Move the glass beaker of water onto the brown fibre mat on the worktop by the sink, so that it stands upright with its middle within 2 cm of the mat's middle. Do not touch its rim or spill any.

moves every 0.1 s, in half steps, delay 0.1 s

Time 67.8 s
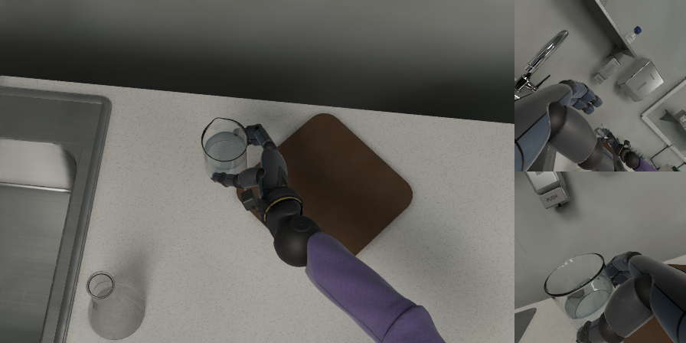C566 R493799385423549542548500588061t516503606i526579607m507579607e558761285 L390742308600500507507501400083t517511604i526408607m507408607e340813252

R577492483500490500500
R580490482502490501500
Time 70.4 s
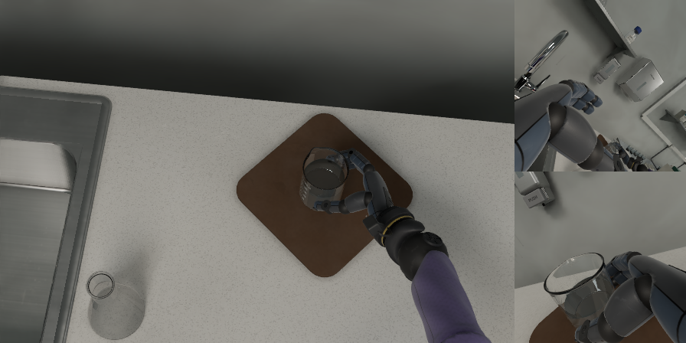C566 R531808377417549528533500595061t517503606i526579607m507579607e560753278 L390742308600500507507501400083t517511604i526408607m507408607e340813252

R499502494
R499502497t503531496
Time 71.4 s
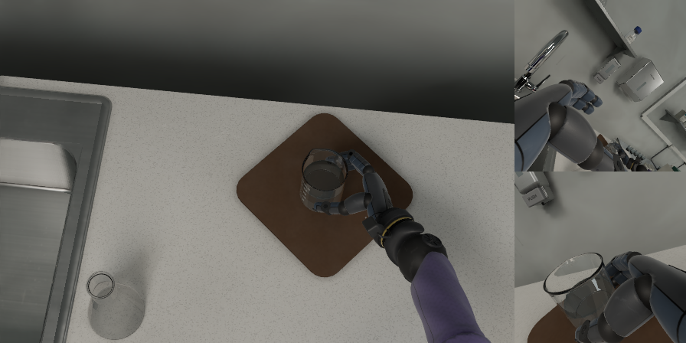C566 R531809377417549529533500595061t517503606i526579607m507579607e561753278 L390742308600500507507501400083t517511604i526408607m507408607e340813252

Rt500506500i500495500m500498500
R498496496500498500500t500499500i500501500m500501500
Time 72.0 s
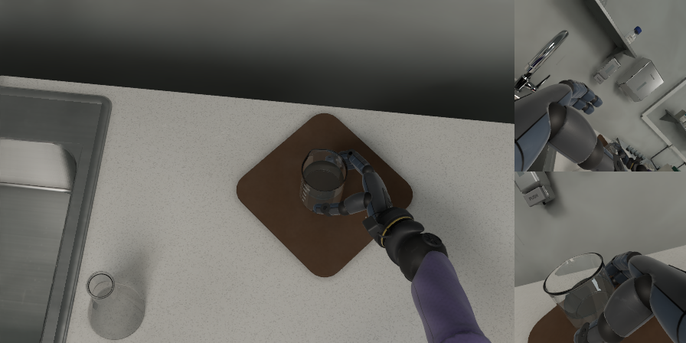C566 R530809377417549528532500595068t517499606i526582607m507582607e560753278 L390742308600500507507501400083t517511604i526408607m507408607e340813252

Ri500502500m500502500
R502494497t500495499i500505500m500505500
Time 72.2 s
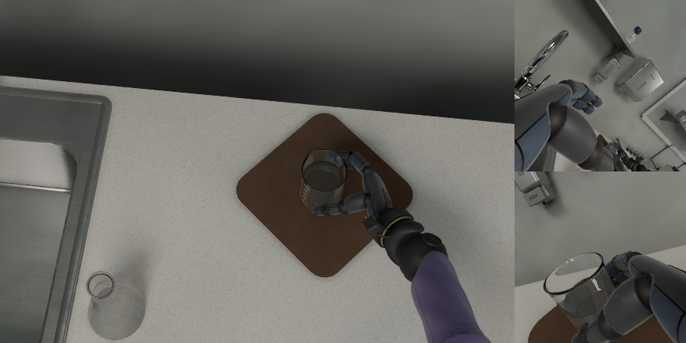C566 R530809377417549528532500595077t517494606i526587607m507587607e560753278 L390742308600500507507501400083t517511604i526408607m507408607e340813252

R512490493
R524482489t500496499
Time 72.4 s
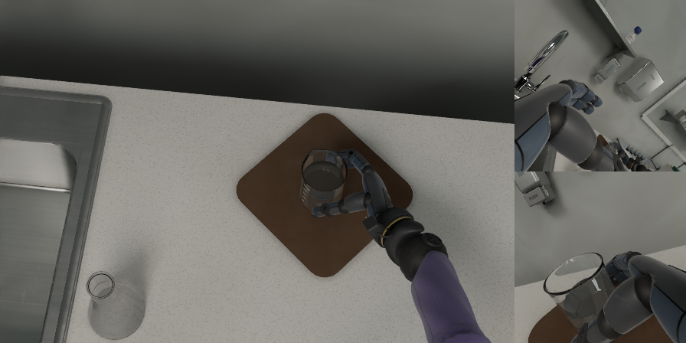C566 R531809377417549528532500595079t517493605i526588607m507588607e560753278 L390742308600500507507501400083t517511604i526408607m507408607e340813252

R542470482
R561456475
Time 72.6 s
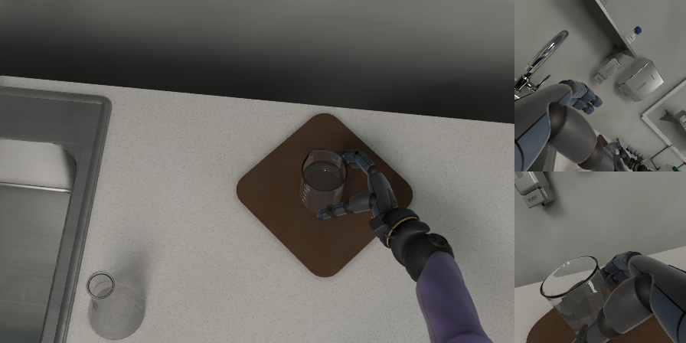C566 R533808376417548528532500595083t517490604i526591607m507591607e560752277 L390742308600500507507501400083t517511604i526408607m507408607e340813252

R570442471
R570434471
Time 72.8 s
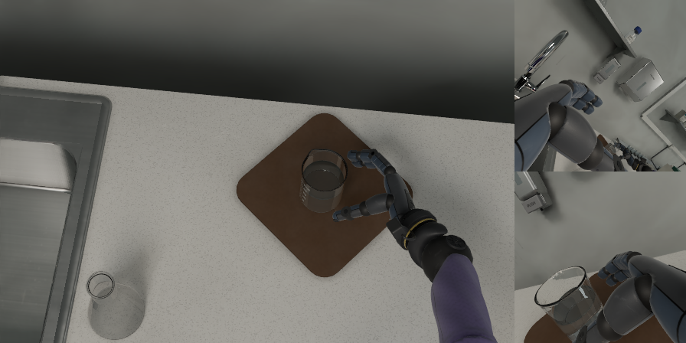C566 R540804374417549528532500595083t517489604i526591607m507591607e559748275 L390742308600500507507501400083t517511604i526408607m507408607e340813252

R561432475
R551436480
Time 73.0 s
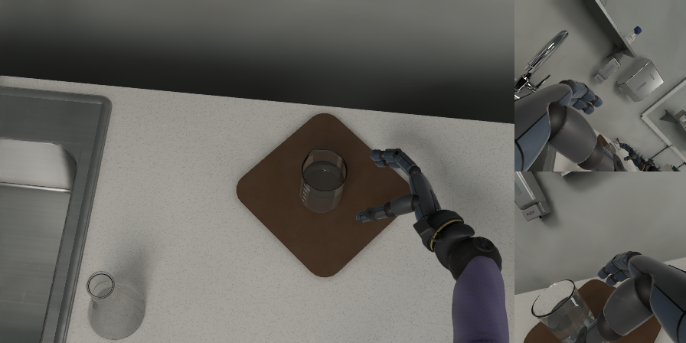C566 R548797371417549528532500595083t517489604i526591607m507591607e558744273 L390742308600500507507501400083t517511604i526408607m507408607e340813252

R532454487
R517472492
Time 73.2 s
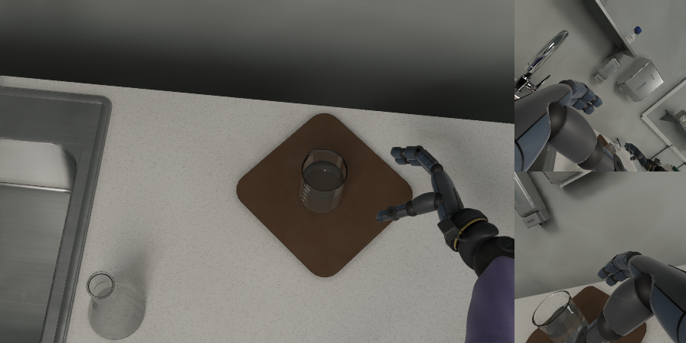C566 R554790369417549528532500595083t517489604i526592607m507592607e557741272 L390742308600500507507501400083t517511604i526408607m507408607e340813252

R506486494
R500494496500502500500
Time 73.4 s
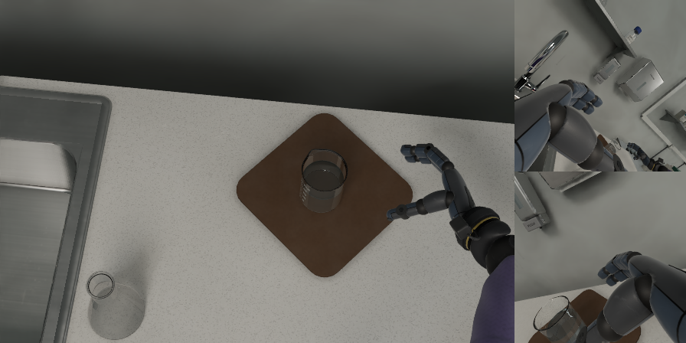C566 R556787368417549527531500595083t517489604i526592607m507592607e556740272 L390742308600500507507501400083t517511604i526408607m507408607e340813252

hold
R499496497
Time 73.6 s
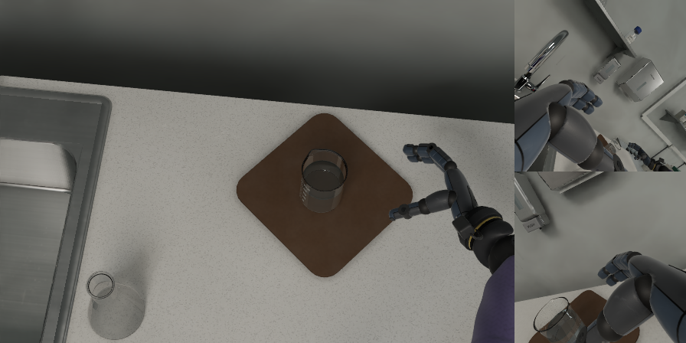C566 R556787368417549528532500595083t517489604i526592607m507592607e556740272 L390742308600500507507501400083t517511604i526408607m507408607e340813252

hold
hold
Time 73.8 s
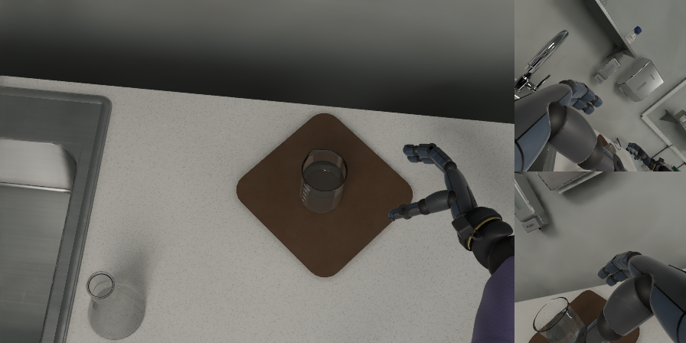C566 R556787368417549528532500595083t517489604i526592607m507592607e556740271 L390742308600500507507501400083t517511604i526408607m507408607e340813252

hold
hold
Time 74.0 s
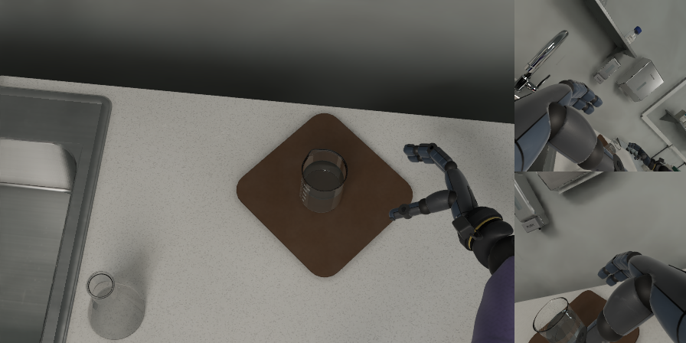C566 R556787368417549528532500595083t517489604i526592607m507592607e556740272 L390742308600500507507501400083t517511604i526408607m507408607e340813252

hold
hold
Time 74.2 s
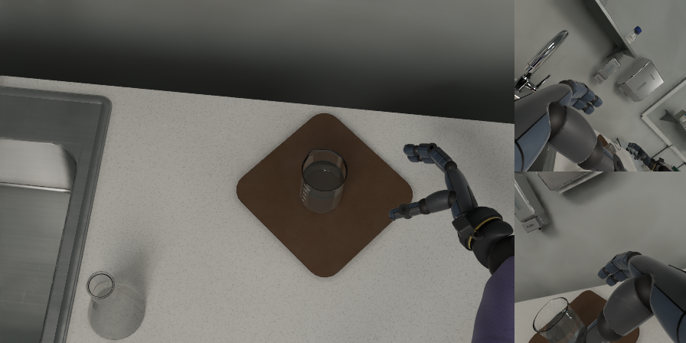C566 R556787368417549528532500595083t517489604i526592607m507592607e556740272 L390742308600500507507501400083t517511604i526408607m507408607e340813252

hold
hold
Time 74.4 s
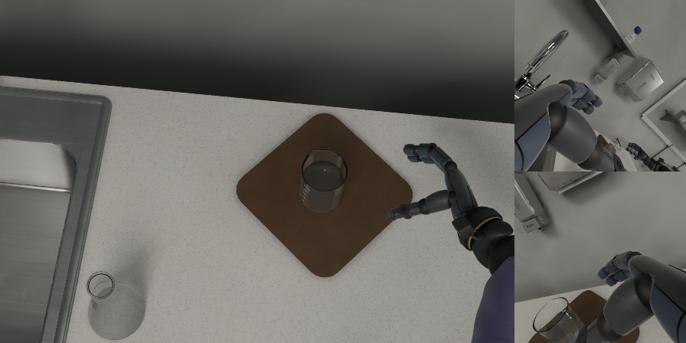C566 R556787368417549528532500595083t517489604i526592607m507592607e556740272 L390742308600500507507501400083t517511604i526408607m507408607e340813252

hold
hold
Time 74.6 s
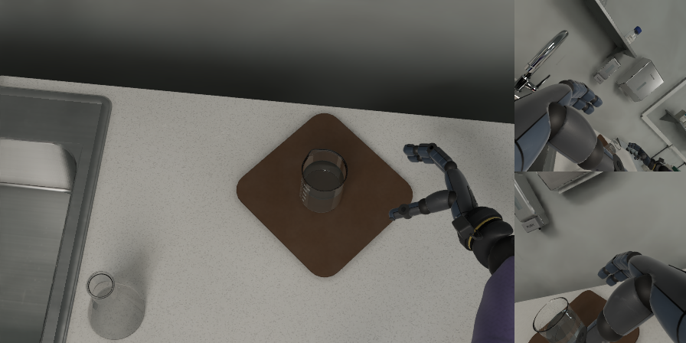C566 R556787368417549528532500595083t517489604i526592607m507592607e556740272 L390742308600500507507501400083t517511604i526408607m507408607e340813252

hold
hold
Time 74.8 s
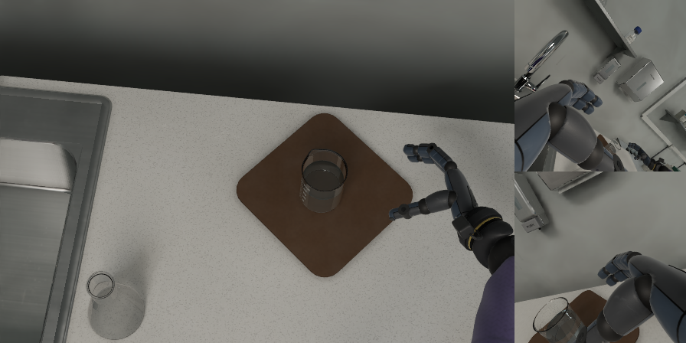C566 R556787368417549528532500595083t517489604i526592607m507592607e556740272 L390742308600500507507501400083t517511604i526408607m507408607e340813252

hold
hold
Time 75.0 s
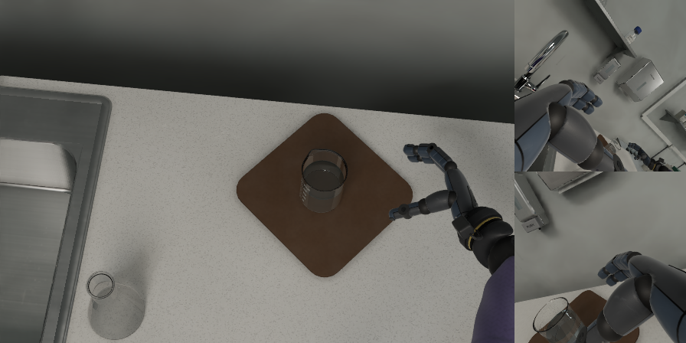C566 R556787368417549528532500595083t517489604i526592607m507592607e556740272 L390742308600500507507501400083t517511604i526408607m507408607e340813252

done
